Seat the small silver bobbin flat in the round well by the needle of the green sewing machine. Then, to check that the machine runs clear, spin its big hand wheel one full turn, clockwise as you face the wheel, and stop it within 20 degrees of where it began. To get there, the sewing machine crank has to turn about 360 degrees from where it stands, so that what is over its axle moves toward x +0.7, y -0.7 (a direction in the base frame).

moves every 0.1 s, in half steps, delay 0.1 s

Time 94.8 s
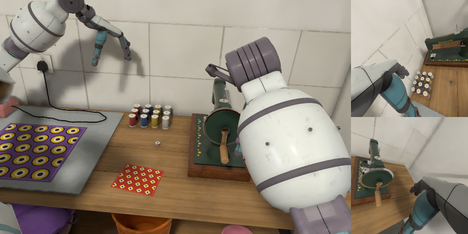C529 R560590389500600500576500565119t521486652i530630654m506630655e559595276 L443573501500600500424501435119t522514652i530370654m506370654e332587477

hold
Li499500500m500502500
Li497500500m500524498
Li495500500m500553482
Li493500499m502566454
Lm503548449
Lm502521464
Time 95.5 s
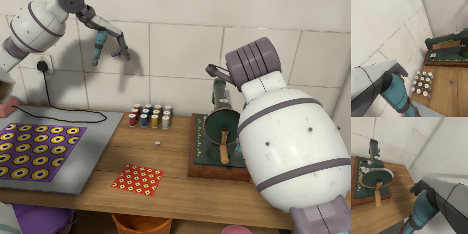C529 R560590389500600500576500565119t521486652i530630654m506630655e559595276 L443573501500600500424501435089t522514652i523373654m507435622e332587477

hold
Lm500502492
Li500501500m500500494
R500486500e502484501 L506512496498500499500t500497501i500504501
R500462500e503456497 L516530491497502497500t500493501i500506500
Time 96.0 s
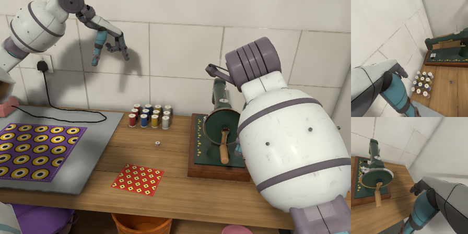C529 R560590389500600500576500565119t521486652i530630654m506630655e559595276 L443573501500600500424501435081t522514652i522378655m508446594e332587477

R500442500e504432495 L527552484495502496500t500490501i499506499
R498430499e502424494 L535568476492502493500t499489501i499507499
R500438500e501442504 L541580472490502492500t500490500i500508499
R502450501e499456502 L543580472490502492500t500490500i500509500
R502474501e499472496 L544582470490504492500t500490500i500510496
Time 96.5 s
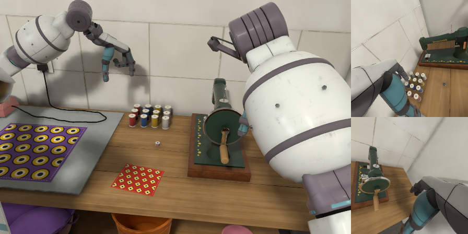C529 R560575389500600500576500565119t521486652i530630654m506630655e560580276 L452589495505600494423500436060t521498654i521390655m508446593e330591476

L544582470490504492500t500491499i501510490
R498498499 L543582472490502492500t500490493i502510485
L543582472490502492500t502490487i503509485
L543582472491502491500t502490484i502509491
L543582472491504491500t502494487i501504496
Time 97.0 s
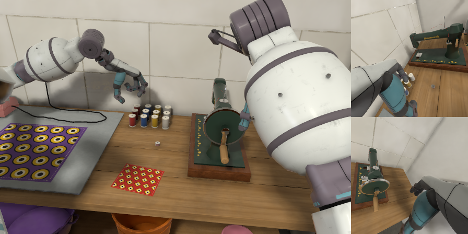C529 R560572389500600500576500565119t521486652i530630654m506630655e560577276 L463608488510598486421499438037t522483647i524406639m508446593e330599475

L543582472490504492500t501495492i501503499
L543582472490502492500t500496496e511530497
L541580472492502493500t500496499
L538572475492502493500i500501500
L533562477492502493500t500498500
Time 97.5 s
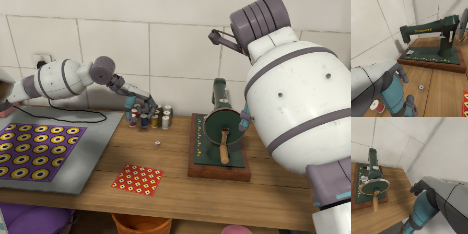C529 R560572389500600500576500565119t521486652i530630654m506630655e560577276 L476632480517596477419499441024t524474633i525412635m508446593e333607474

L527550484494502494500i500502499
L516536489t500497499i500504499m500500497
L511522493499500497500t500499500i499500500m501500500
L506510496i500498501m500500501
L503504499
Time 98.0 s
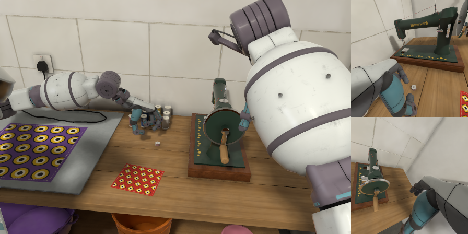C529 R560572389500600500576500565119t521486652i530630654m506630655e560577276 L481642476520594472419500442020t524471633i525414635m509446592e335614473

Li500499500
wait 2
L508506501t500499500i500501500
L523516501
L535530503
R502500501 L542538506
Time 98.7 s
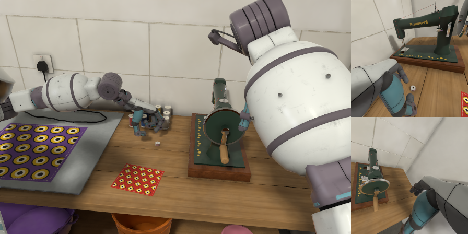C529 R560572389500600500576500565119t521486652i530630654m506630655e560577276 L484643476520594472419500442021t524471633i525413635m508446593e338616474

L537538504
L523536501e519514500
L508528501
L504516501
R500500500
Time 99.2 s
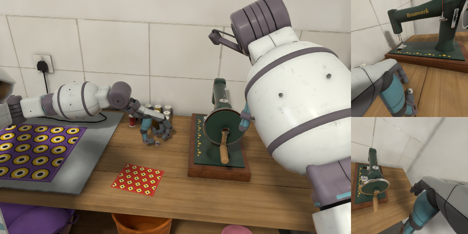C529 R560572389500600500576500565119t521486652i530630654m506630655e560577276 L491653477520594472419500442020t524470633i525413635m508446593e344621474

L500502500
hold
hold
hold
L501502498
L499506497
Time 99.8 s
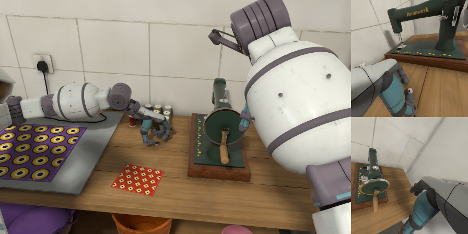C529 R560572389500600500576500565119t521486652i530630654m506630655e560577276 L491653477520594473419500442020t524470633i525413635m508446593e344622474

L497508497
L498508499
L500508500
L501508498
L501508498
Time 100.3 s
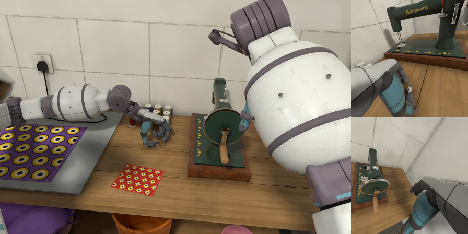C529 R560572389500600500576500565119t521486652i530630654m506630655e560577276 L491655477520594473419500442020t524470633i525413635m508446593e344622473

L500508500
L500508500
L500500500
hold
hold
hold
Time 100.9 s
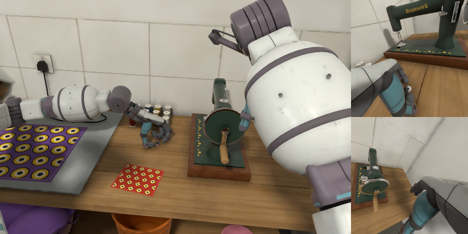C529 R560572389500600500576500565119t521486652i530630654m506630655e560577276 L491656477520594473419500442020t524470633i525413635m508446593e344623473

hold
hold
L500494500
L500488500
hold
hold
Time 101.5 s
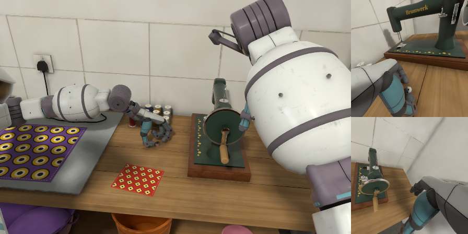C529 R560572389500600500576500565119t521486652i530630654m506630655e560577276 L491655477520594473419500442020t524470633i525413635m508446593e344622473

hold
Lt500499500i500502500
Lt500496500i501505500
hold
Lt500496500i501505500
Li500505500
Lt500498500i500505500
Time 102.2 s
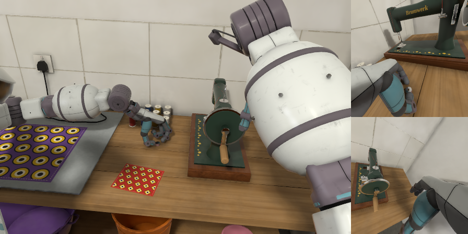C529 R560572389500600500576500565119t521486652i530630654m506630655e560577276 L491655477520594473419500442014t524466633i526419635m508446593e344622473

Lt500498500i500505500
Lt500497500i501505500
Lt500497500i501505500
Lt500497500i501505500
Lt499496500i500505500
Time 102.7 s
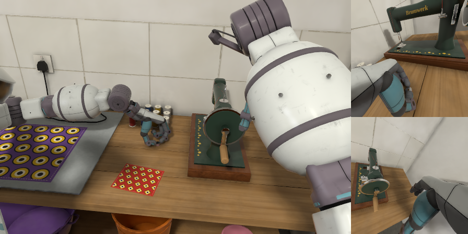C529 R560572389500600500576500565119t521486652i530630654m506630655e560577276 L491655477520594473419500442005t525462634i527427635m508446593e344622473

Lt500501500i499500500
Lt500498499i500502499m500500499
Lt501496497i501504497m500501496
hold
Lt500494498i501506498m500500496
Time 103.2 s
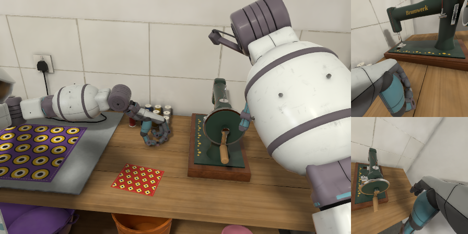C529 R560572389500600500576500565119t521486652i530630654m506630655e560577276 L491655477520594473419500442004t524462633i527428635m508446591e344622473

Lm500500496
Lm500500496
Lm500500496
L500498500m501500496
L499484502
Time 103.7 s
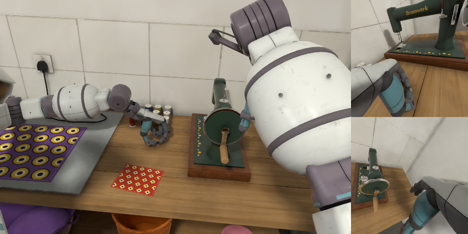C529 R560572389500600500576500565119t521486652i530630654m506630655e560577276 L491655477520594473419500442004t524462634i527429636m508446585e344622473

L503466503500498500500i501506497m500500496
L511444510500492500500
L524428516500488500500
L537426527500482500500t501494498m500498498
L551434536500480500500
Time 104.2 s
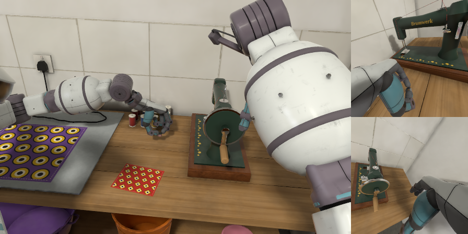C529 R560572389500600500576500565119t521486652i530630654m506630655e560577276 L494642479522594474423500436004t524461634i527429636m509446580e348620475

L564460547500480500500e578496511
L577482553500480500500e586502508
L583498555502480501500e594506502
L585500556502480501500e591506499
L584500558503480499500e590502496
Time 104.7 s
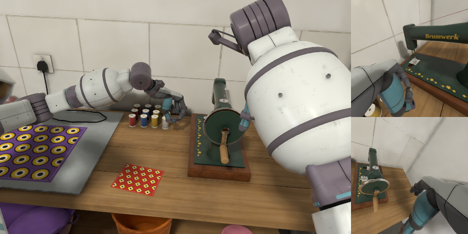C529 R560572389500600500576500565119t521486652i530630654m506630655e560577276 L513634493526594477435499424005t524461634i527429636m509444579e369620477

L582500557503480499500e591498492
L582500557503480499500e590494490
L583504555503480499500
L575518546503486499500
L566528537503492499500
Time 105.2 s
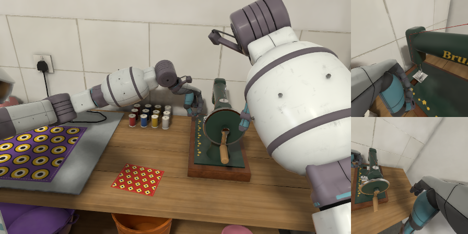C529 R560572389500600500576500565119t521486652i530630654m506630655e560577276 L534634508529594482449499414005t524461634i527429636m509444579e393619476

L550530527
L535526520
L521518511
L511510506
hold
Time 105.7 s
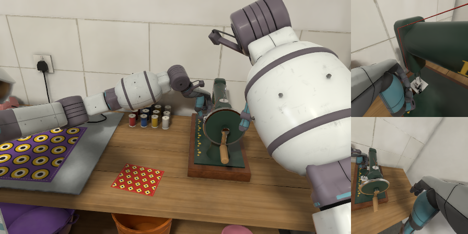C529 R560572389500600500576500565119t521486652i530630654m506630655e560577276 L544640513530594483451499413005t524461634i527429636m509444579e406620472

L500502500
hold
hold
hold
L500502500
L499506497
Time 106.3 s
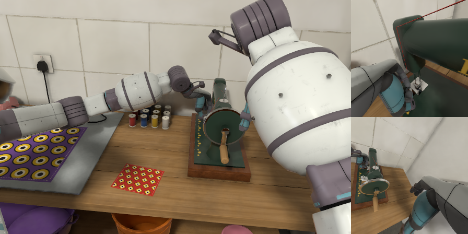C529 R560572389500600500576500565119t521486652i530630654m506630655e560577276 L545641514530594483451500413005t524461634i527429636m509444579e406620472

L499510497
L501510498
L500508500
L500506500
L500504500
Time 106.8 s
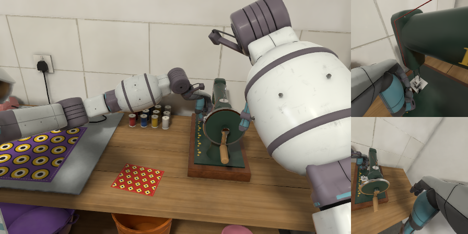C529 R560572389500600500576500565119t521486652i530630654m506630655e560577276 L544643513530594483451500413005t524461634i527429636m509444579e406621472

L500504500
L500506500
L500506500e497496503
L500506500
L499504502
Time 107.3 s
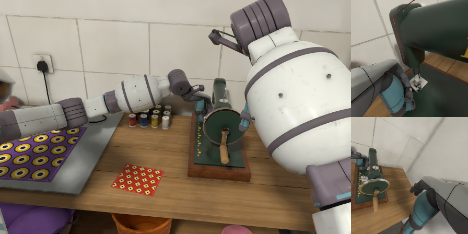C529 R560572389500600500576500565119t521486652i530630654m506630655e560577276 L545644513530594483451500413005t524461634i527429636m509444579e405621472

L500506500
L500500500
hold
hold
hold
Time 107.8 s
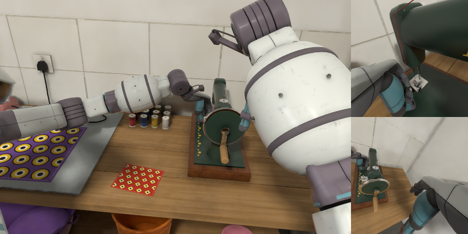C529 R560572389500600500576500565119t521486652i530630654m506630655e560577276 L544644513530594483451500413005t524461634i527429636m509444579e405621472

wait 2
Lt501497499i501504498
Lt500499500i500501500
Lt500501500i500499500
hold
Lt500502500i500498500
Lt500502500
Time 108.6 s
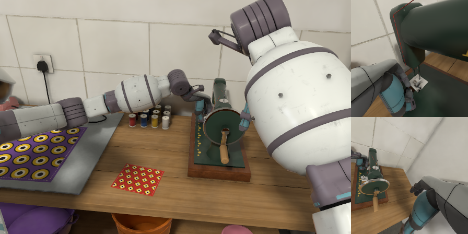C529 R560572389500600500576500565119t521486652i530630654m506630655e560577276 L544644513530594483451500413006t524462634i527428636m509444579e405621472

Lt500505500i499496500
Lt500507500i499491499m500501506
Lt500505500m500500507
Lt500502500m500500507
Lt500499500i500499500m500500507
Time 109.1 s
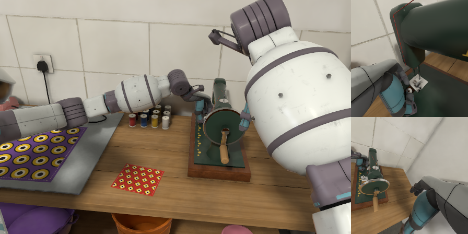C529 R560572389500600500576500565119t521486652i530630654m506630655e560577276 L544644513530594483451500413016t524468634i526420636m509445583e405621472

Lm500501506
Lm500501505
hold
Lm500500502
L498494499
L493478496
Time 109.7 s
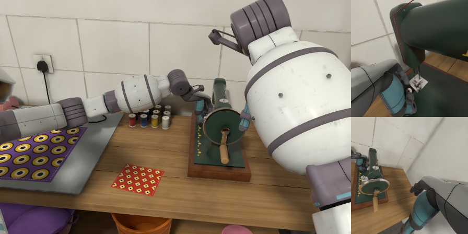C529 R560572389500600500576500565119t521486652i530630654m506630655e560577276 L544644513530594483451500413015t524467634i526418635m509446592e405621472

L481464487
L458456473t500499500
L440454459502504501500t500498500
L434456446501508503500e437490519
L441460432503514503500e442488516
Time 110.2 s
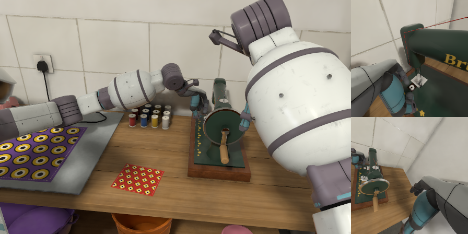C529 R560572389500600500576500565119t521486652i530630654m506630655e560577276 L537636508530594484450501413014t524467634i526418635m509445593e397620474

L451466420505520504500e449490513
L456472411504524506500
L458476410504526506500
L461476409506528506500t500499500
L463476410506528506500
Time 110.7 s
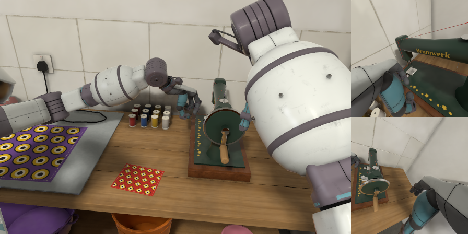C529 R560572389500600500576500565119t521486652i530630654m506630655e560577276 L523627487525596485437504423013t524466634i526418635m509445593e384618477

L461476407504528506500e477486507
L461476407504528506500e478484508
L461474409507528504500e484484505
L461476407506528506500
L466476406504528506500
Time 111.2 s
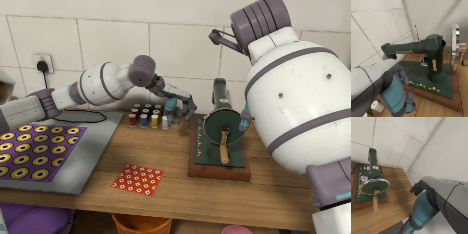C529 R560572389500600500576500565119t521486652i530630654m506630655e560577276 L514621466518597486421506439012t525465634i526418635m509445593e378615479

L470476406506528506500
L477474404506528506500
L487472401507530504500
L494474399507530504500e546482501
L496474399506528506500
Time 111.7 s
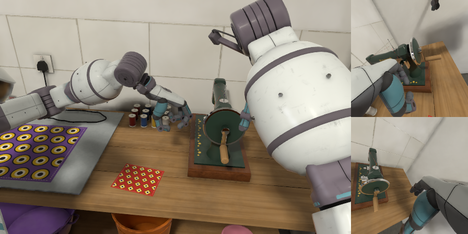C529 R560572389500600500576500565119t521486652i530630654m506630655e560577276 L506614438510599490407506463012t525465634i526418635m509445593e382613479

L505474403506528506500
L523474413506530506500
L548480432507532504500
L576486462507530504500
L596490486507528504500
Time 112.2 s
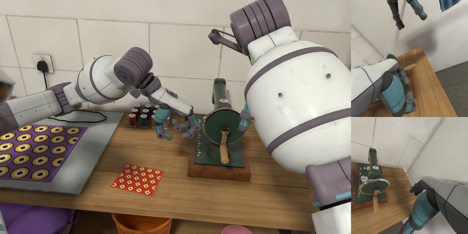C529 R560572389500600500576500565119t521486652i530630654m506630655e560577276 L509608417504600495401503486012t525465634i526418635m509445593e401608477

L602496496505522504500e583480473
L601498500504516501500e575482472
L592500501503508499500e564488473
L578502499501504498500
L561504499
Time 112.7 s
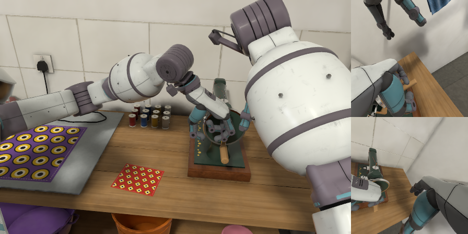C529 R560572389500600500576500565119t521486652i530630654m506630655e560577276 L533606414499600500400499507012t525465634i526418635m509445593e423603470

L546504501
L527500501
L513500500
hold
hold
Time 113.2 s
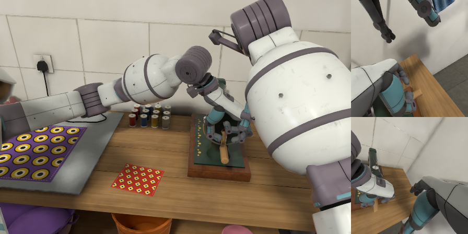C529 R560572389500600500576500565119t521486652i530630654m506630655e560577276 L546607413499600500400499508012t525465634i526418635m509445593e430603466

hold
Lt502499500i500498501
Lt525487503i499482509m499500514
L500498500t550466496i501451510m497474549
Lt556445480i504425495m497413557
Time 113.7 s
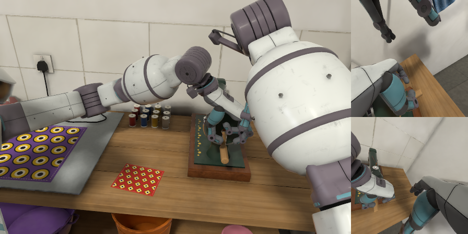C529 R560572389500600500576500565119t521486652i530630654m506630655e560577276 L546607413500600500400500508011t540458637i525407642m508446603e430603466

Lt534433464i508433481m498375520
Lt502439459i510461480m501399486
Lt487462473i508486489
Lt487482487i504498498
Lt494494496i500515509m500507504
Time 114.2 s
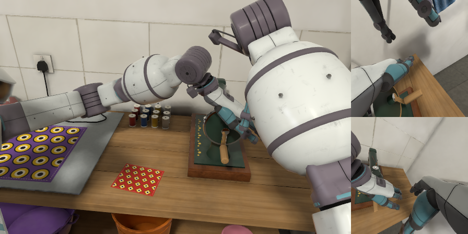C529 R560572389500600500576500565119t521486652i530630654m506630655e560577276 L546607413500600500400500508032t579376592i536329626m506317633e430603466

Lt501501502i498542514m500533515
Lt504506506i497555507m500560512
Lt504507507i498550494m500561498
Lt505506505i499526492m500540492
Lt504504503
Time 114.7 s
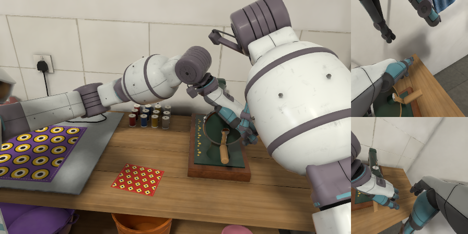C529 R560572389500600500576500565119t521486652i530630654m506630655e560577276 L546607413500600500400500508000t580379597i533393634m507384642e430603466

Li500504497m500507497
hold
L500508500i500502498
L497526501
L496548501
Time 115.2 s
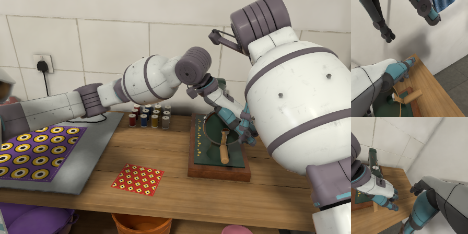C529 R560572389500600500576500565119t521486652i530630654m506630655e560577276 L546607413500600500400500508000t583382599i533400630m507395637e430603466

L493568502
L493580502
L493582502e473540504
L489574501
L483558501
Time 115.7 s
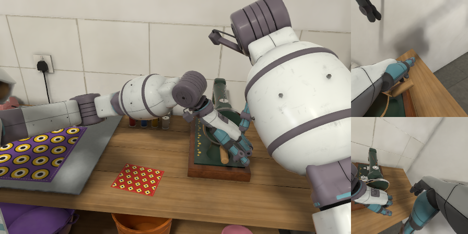C529 R560572389500600500576500565119t521486652i530630654m506630655e560577276 L545625414500600500400500508000t583382599i533400630m507395637e425613467

L480542502
L482526503
L489514501
hold
hold
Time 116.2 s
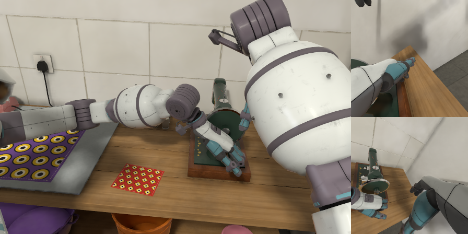C529 R560572389500600500576500565119t521486652i530630654m506630655e560577276 L541635414500600500400500508000t583382599i533400630m507395637e419619468

hold
Li499510496m500511495
Li499516492m500518491
L500500500i499515491m500517490
Li500513490m500515489
Li500512489m500513488
